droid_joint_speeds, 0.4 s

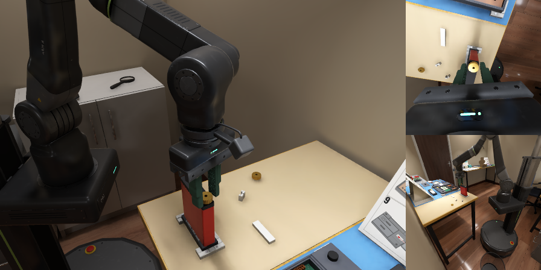R joints 27 32 85 0 63 -161, 464 -275 140, 1 0 -100, -72 -69 0, 31. Torso joints 450. Base. Camera 472 -680 504, -2 86 -51, 100 0 -4

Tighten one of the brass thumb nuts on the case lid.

[0.00, 0.00, -0.01, 0.00, 0.01, -0.14, 0.88, 0.000, 0.000, 0.000, 0.000]
